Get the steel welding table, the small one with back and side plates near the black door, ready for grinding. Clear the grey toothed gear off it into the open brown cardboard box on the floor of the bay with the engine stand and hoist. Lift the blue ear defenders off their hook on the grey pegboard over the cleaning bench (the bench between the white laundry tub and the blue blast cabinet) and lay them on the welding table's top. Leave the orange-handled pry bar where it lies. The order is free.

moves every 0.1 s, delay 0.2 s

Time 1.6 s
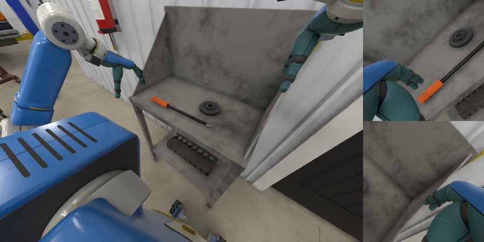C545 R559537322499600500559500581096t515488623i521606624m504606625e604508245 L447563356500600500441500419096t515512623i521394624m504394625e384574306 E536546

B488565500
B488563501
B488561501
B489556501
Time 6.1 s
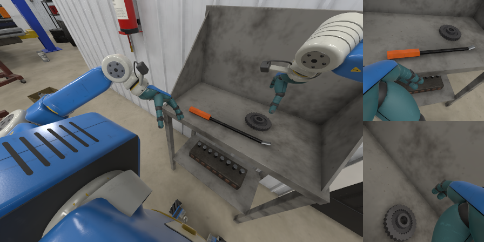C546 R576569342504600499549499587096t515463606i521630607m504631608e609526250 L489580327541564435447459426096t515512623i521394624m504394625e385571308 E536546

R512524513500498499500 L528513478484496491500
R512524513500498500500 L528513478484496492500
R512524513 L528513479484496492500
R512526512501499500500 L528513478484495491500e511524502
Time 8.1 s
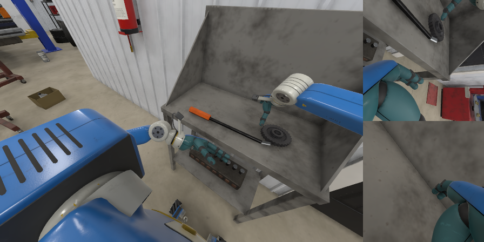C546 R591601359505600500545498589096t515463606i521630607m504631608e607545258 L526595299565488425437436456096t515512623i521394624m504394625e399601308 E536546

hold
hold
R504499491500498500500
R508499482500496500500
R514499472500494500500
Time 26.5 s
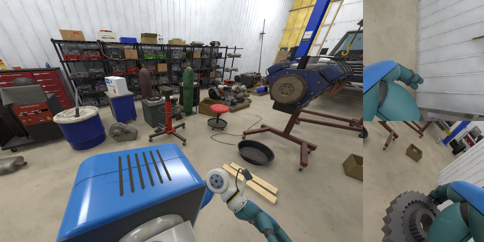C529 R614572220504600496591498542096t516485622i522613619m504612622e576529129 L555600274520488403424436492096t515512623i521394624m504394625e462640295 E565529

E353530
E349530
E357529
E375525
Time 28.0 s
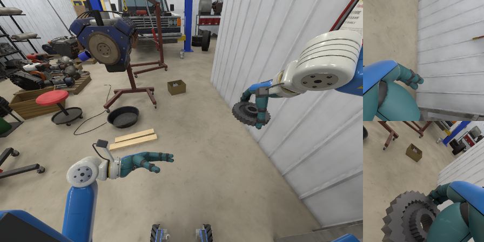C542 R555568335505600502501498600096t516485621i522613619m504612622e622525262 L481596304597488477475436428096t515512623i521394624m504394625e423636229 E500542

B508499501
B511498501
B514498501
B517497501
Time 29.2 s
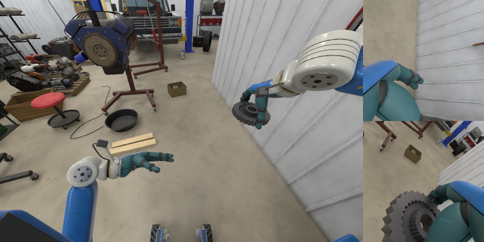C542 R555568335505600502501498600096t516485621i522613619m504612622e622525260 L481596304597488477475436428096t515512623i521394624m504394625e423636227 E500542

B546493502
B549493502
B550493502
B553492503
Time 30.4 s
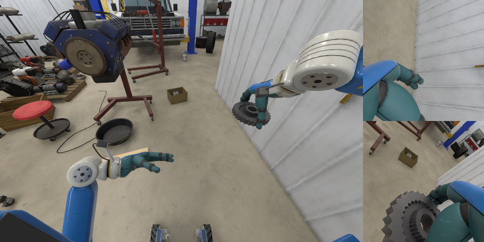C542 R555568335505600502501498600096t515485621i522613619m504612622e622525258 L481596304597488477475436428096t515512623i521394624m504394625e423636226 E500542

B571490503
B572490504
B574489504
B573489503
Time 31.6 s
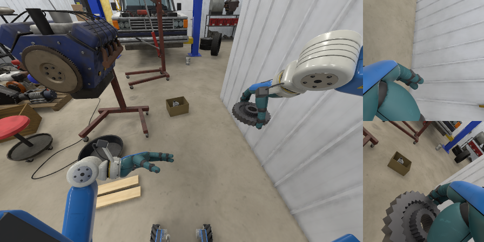C542 R555568335505600502501498600096t515485621i522613619m504612622e622525257 L481596304597488477475436428096t515512623i521394624m504394625e423636225 E500542

B576489504
B576489504
B574489503
B574489503
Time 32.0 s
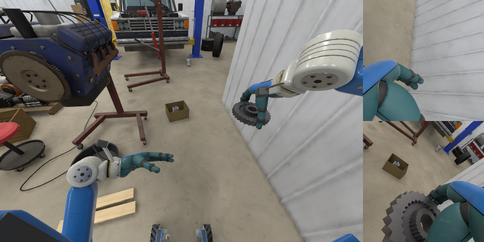C542 R555568335505600502501498600096t515485621i522613619m504612622e622525258 L481596304597488477475436428096t515512623i521394624m504394625e423636225 E500542

B574489504
B573489504
B571489503
B569490503
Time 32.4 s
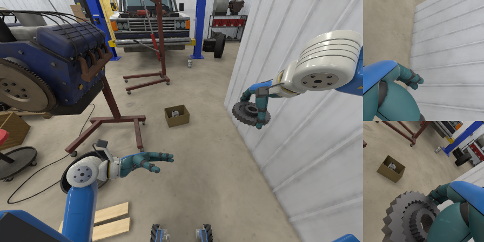C542 R555568335505600502501498600096t515485621i522613619m504612622e622525258 L481596304597488477475436428096t515512623i521394624m504394625e423636225 E500542

Rt500537503 B569490503
B566491503
B564491503
B563491503
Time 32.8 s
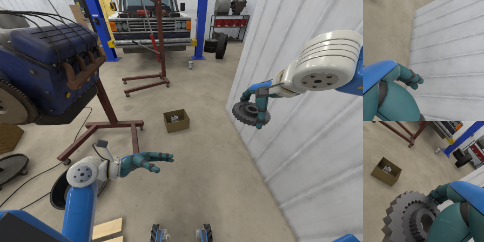C542 R555568335505600502501498600096t515485621i522613619m504612622e622525258 L481596304597488477475436428096t515512623i521394624m504394625e423636225 E500542

B560491503
B558492503
B555492503
B554492503
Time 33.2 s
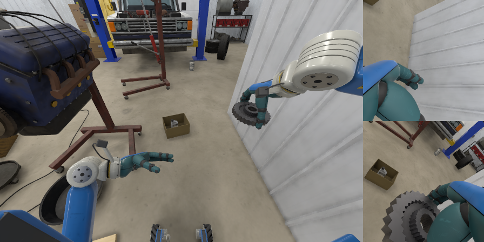C542 R555568335505600502501498600096t516485621i522613619m504612622e622525258 L481596304597488477475436428096t515512623i521394624m504394625e423636226 E500542

B551492503
B548493502
B545493502
B543494502
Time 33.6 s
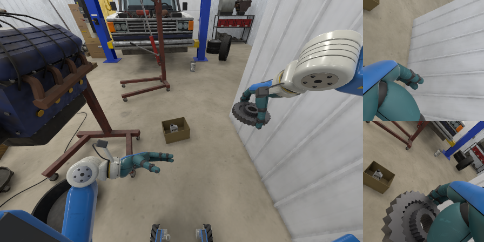C542 R555568335505600502501498600096t516485621i522613619m504612622e622525259 L481596304597488477475436428096t515512623i521394624m504394625e423636226 E500542

B540494502
B537495502
B534495502
B531496501
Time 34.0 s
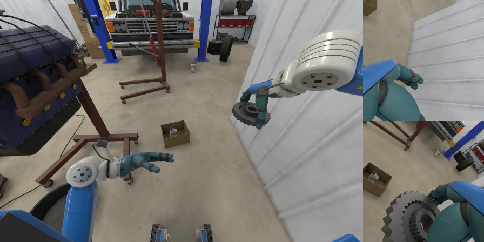C542 R555568335505600502501498600096t516485621i522613619m504612622e622525260 L481596304597488477475436428096t515512623i521394624m504394625e423636227 E500542

B528496501
B524496501
B521496501
B517497501
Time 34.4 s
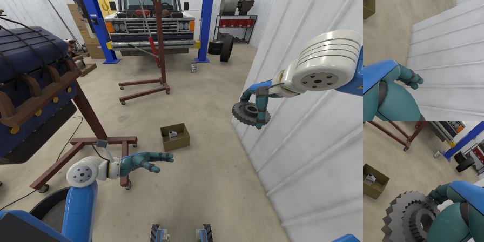C542 R555568335505600502501498600096t516485621i522613619m504612622e622525260 L481596304597488477475436428096t515512623i521394624m504394625e423636227 E500542

B514498501
B511499500
B508499500
B504499500
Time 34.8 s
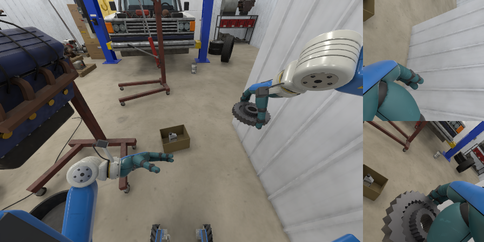C542 R555568335505600502501498600096t516485621i522613619m504612622e622525261 L481596304597488477475436428096t515512623i521394624m504394625e423636228 E500542

hold
hold
hold
hold
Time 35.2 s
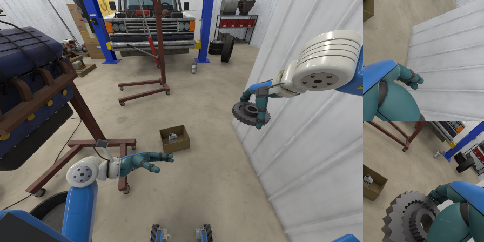C542 R555568335505600502501498600096t516485621i522613619m504612622e622525262 L481596304597488477475436428096t515512623i521394624m504394625e423636229 E500542

hold
B501500500
B506499502
B513498504
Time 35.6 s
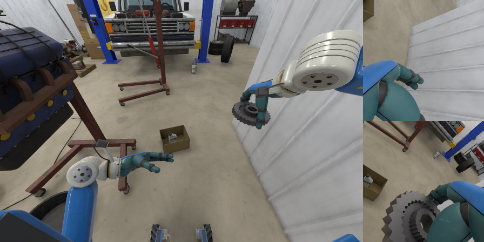C542 R555568335505600502501498600096t516485621i522613619m504612622e622525262 L481596304597488477475436428096t515512623i521394624m504394625e424636229 E500542

B521498506
B528497507
B535496509
B541495512
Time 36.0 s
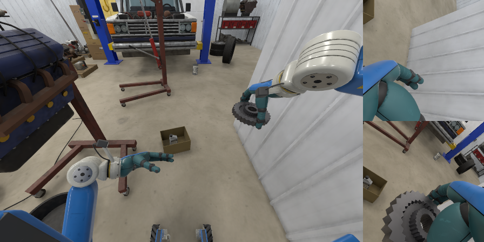C542 R555568335505600502501498600096t516485621i522613619m504612622e622525261 L481596305597488477475436427096t515512623i521394624m504394625e423636229 E500542

B547495513
B554494515
B558493516
B563493517
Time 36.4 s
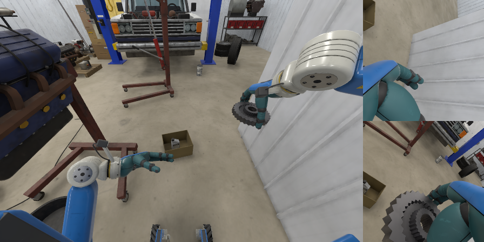C542 R555568335505600502501498600096t516485621i522613619m504612622e622525259 L481596304597488477475436428096t515512623i521394624m504394625e423636228 E500542

B565493518
B568493519
B571492520
B572492520
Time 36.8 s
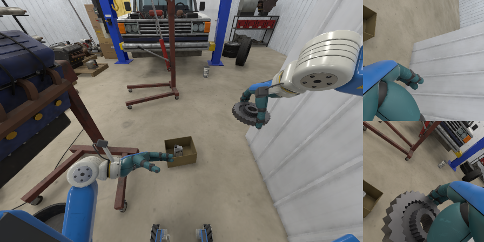C542 R555568335505600502501498600096t516485621i522613619m504612622e622525258 L481596304597488477475436428096t515512623i521394624m504394625e423636226 E500542

B573492520
B571493520
B571493519
B570493519
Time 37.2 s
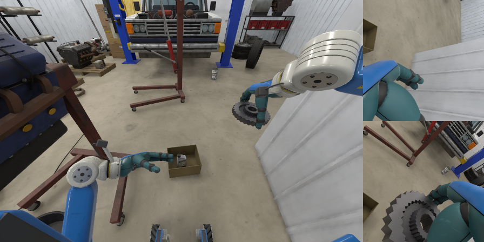C542 R555568335505600502501498600096t516485621i522613619m504612622e622525257 L481596304597488477475436428096t515512623i521394624m504394625e423636225 E500542

B567493519
B563493518
B559493516
B555494515
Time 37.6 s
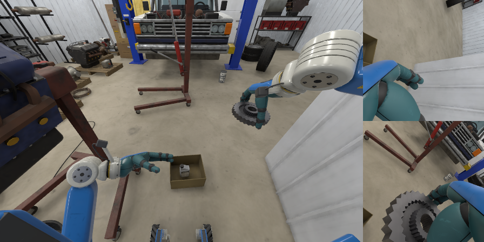C542 R555568335505600502501498600096t516485622i522613619m504612622e622525257 L481596304597488477475436428096t515512623i521394624m504394625e423636226 E500542

B549494514
B543495512
B537496510
B530497508
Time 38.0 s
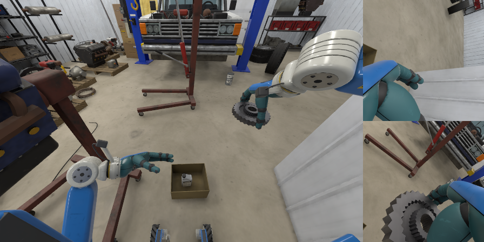C542 R555568335505600502501498600096t516485622i522613619m504612622e622525258 L481596304597488477475436428096t515512623i521394624m504394625e423636226 E500542

B523497507
B516498505
B509499502
hold
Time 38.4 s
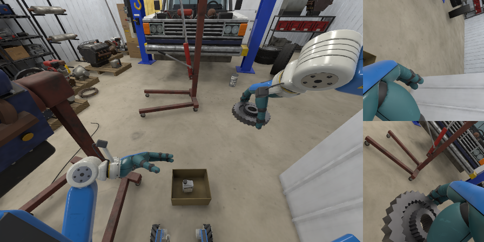C542 R555568334505600502501498600096t516485622i522613619m504612622e622525260 L481596304597488477475436428096t515512623i521394624m504394625e423636227 E500542

hold
hold
hold
hold
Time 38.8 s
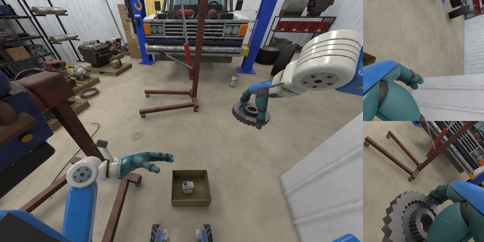C542 R555568335505600502501498600096t516485621i522613619m504612622e622525262 L481596304597488477475436428096t515512623i521394624m504394625e423636229 E500542

hold
R498496497 L499500498
R498498497e500504501 L499503497e500505501
R498502497e499508501 L498507498e500509501
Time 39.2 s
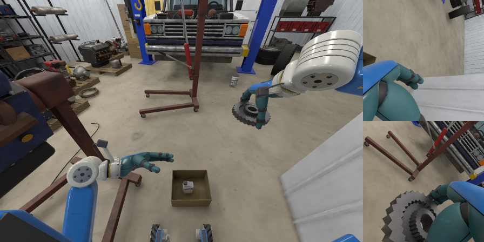C542 R555568335505600502501498600096t516485621i522613619m504612622e622525262 L481596304597488477475436428096t515512623i521394624m504394625e423636229 E500542

R498505498e499512501 L498510498e500513502
R498508499e499514501 L498513499e500515501
R499512498e500518501 L499516498e499518501
R499515498e500520500 L499519498e500520500
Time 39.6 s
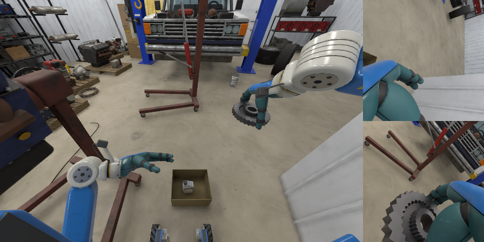C542 R555568335505600502501498600096t516485621i522613619m504612622e622524262 L481596304597488477475436428096t515512623i521394624m504394625e424635229 E500542

R498519497e500521501 L499522498e500521498
R498520498e500521501 L498524498e501521497
R498518498e500521501 L498523498e500521498
R498516498e500520500 L498521498e500521500
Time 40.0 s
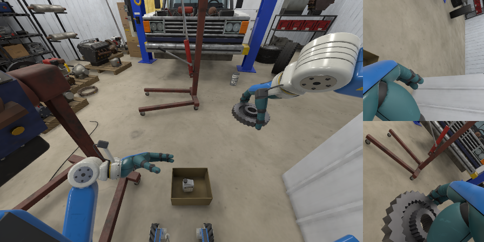C542 R555569335505600502501498600096t516485621i522613619m504612622e622524262 L481597304597488477475436428096t515512623i521394624m504394625e424635229 E500542

R498515498e499520500 L499520498e500521501
R499515498e500521500 L499519498e500522501
R499514498e500521501 L499519498e500521502
R499515498e500521501 L499520498e500521501
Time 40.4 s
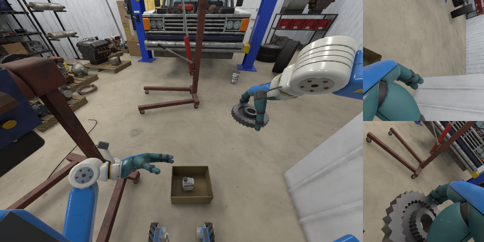C542 R555570335505600502501498600096t516485621i522613619m504612622e622524262 L481598304597488477475436428096t515512623i521394624m504394625e424635228 E500542

R498515498e499520501 L498519498e500521501
R498516498e499520501 L498519499e500521501
R498515498e500520501 L499519499e500521501
R498514498e500520500 L499519498e499521501
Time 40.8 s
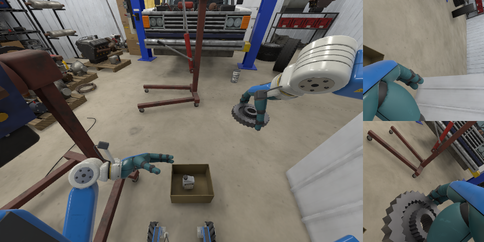C542 R555570335505600502501498600096t516485621i522613619m504612622e622524262 L481598304597488477475436428096t515512623i521394624m504394625e424635228 E500542

R498515498e500521500 L499520498e500522500
R499515498e500521500 L498520498e500522501
R499515498e500521500 L499519498e500522502
R499516498e500521501 L499520498e500522501
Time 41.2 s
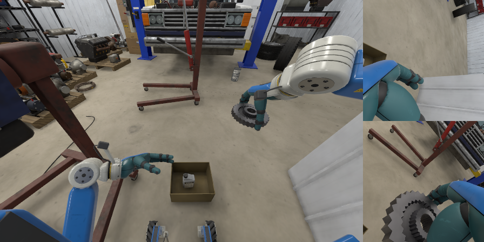C542 R555570335505600502501498600096t516485621i522613619m504612622e622524262 L481598304597488477475436428096t515512623i521394624m504394625e424635228 E500542

R498516498e500522501 L499521499e500522501
R498515498e500521501 L499520499e500522501
R498514498e499520500 L499519499e499521501
R499516498e500521500 L499521498e500521500
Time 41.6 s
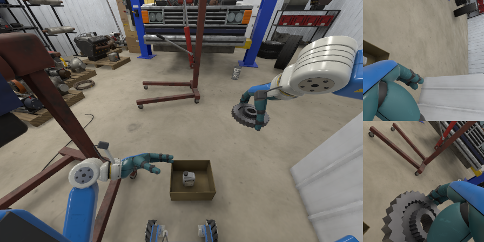C542 R555570335505600502501498600096t516485621i522613619m504612622e622524262 L481598304597488477475436428096t515512623i521394624m504394625e424635228 E500542

R499516498e500521500 L498521498e500522500
R499516498e499521501 L499519498e500522501
R498516498e499521501 L499520499e500521501
R498516498e500521501 L499520499e500521501
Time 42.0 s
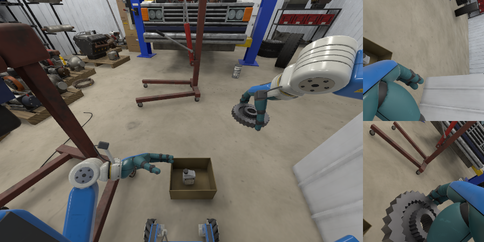C542 R555570335505600502501498600096t516485621i522613619m504612622e622524262 L481598304597488477475436428096t515512623i521394624m504394625e424635228 E500542

R498514499e499520501 L499519499e500521501
R499515499e499520501 L499519498e500521500
R499514498e500520500 L499519498e500521501
R499515498e500521500 L499520498e500521501
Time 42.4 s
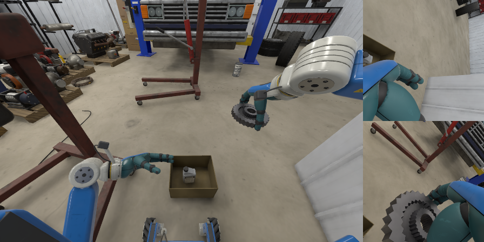C542 R555570335505600502501498600096t516485621i522613619m504612622e622524262 L481598304597488477475436428096t515512623i521394624m504394625e424635228 E500542

R499515498e500520500 L499519499e500521501
R499516499e500520501 L498520499e500521500
R498515499e499520501 L499519499e500521501
R498515498e499520501 L499520498e500521500
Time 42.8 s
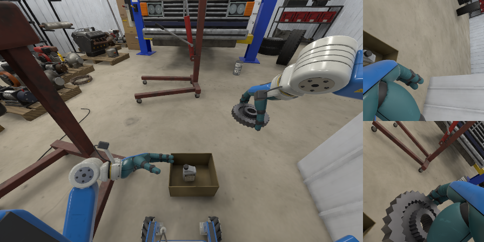C542 R555570335505600502501498600096t516485621i522613619m504612622e623524262 L481598304597488477475436428096t515512623i521394624m504394625e424635228 E500542

R499514498e500520500 L499519498e499521501
R499515498e500521500 L499519499e499521501
R499515499e500521501 L499519499e500521501
R499515499e499520501 L499519499e500521501
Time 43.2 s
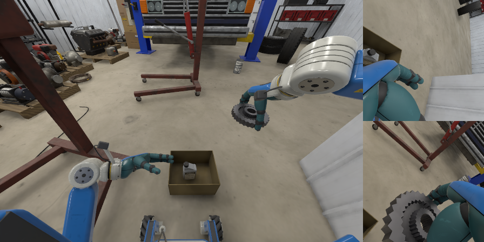C542 R555570335505600502501498600096t516485621i522613619m504612622e622524262 L481598304597488477475436428096t515512623i521394624m504394625e424635228 E500542

R499514499e499520500 L499519499e500521501
R498513498e499520500 L499519499e500522502
R499512498e499520501 L499516499e499522503
R499508499e499519501 L499513499e499520505
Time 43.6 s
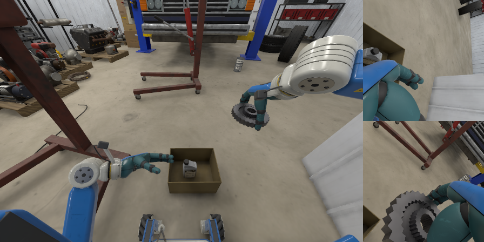C542 R555570335505600502501498600096t516485621i522613619m504612622e622524262 L481598304597488477475436428096t515512623i521394624m504394625e424635228 E500542

R499505499e499513501 L499509498e499515503
R498502499e500508501 L499506498e500509501
L499502499e500503500
R499495498 Le500501500
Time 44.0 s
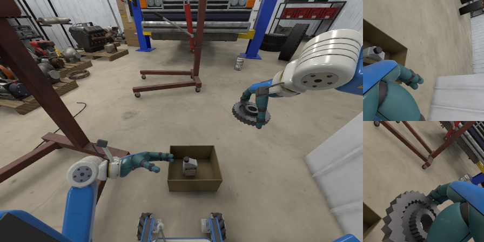C542 R555568335505600502501498600096t516485621i522613619m504612622e622524262 L481596304597488477475436428096t515512623i521394624m504394625e424635229 E500542

hold
hold
hold
R499497499 L499502499
R499503499e499508501 L499508499e501509500
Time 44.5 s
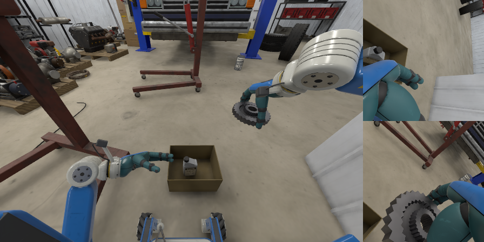C542 R555568335505600502501498600096t516485621i522613619m504612622e622525262 L481596304597488477475436428096t515512623i521394624m504394625e423636230 E500542

R499512499e499517501 L499516499e501518500
R499519499e500522501 L499523499e500523499
R499522499e500523501 L500527499e500522496
R499519498e500522500 L500523499e500522498
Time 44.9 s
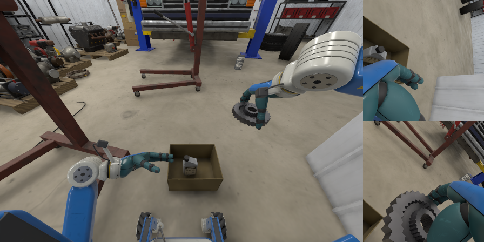C542 R555568335505600502501498600096t516485621i522613619m504612622e622524262 L481596304597488477475436428096t515512623i521394624m504394625e424635229 E500542

R499517498e500521500 L499521499e500522499
R499515499e499520500 L499520498e500522500
R498515499e499521501 L499520499e500522500
R499512499e499520501 L499516499e500522504
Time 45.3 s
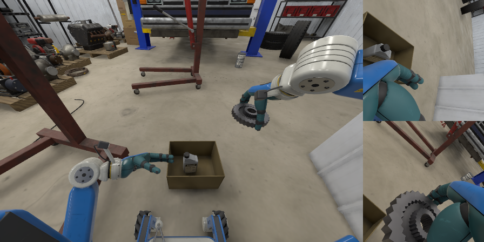C542 R555570335505600502501498600096t516485621i522613619m504612622e623524262 L481598304597488477475436428096t515512623i521394624m504394625e424635228 E500542

R499505498e499515501 L499509499e499517506
hold
hold
hold
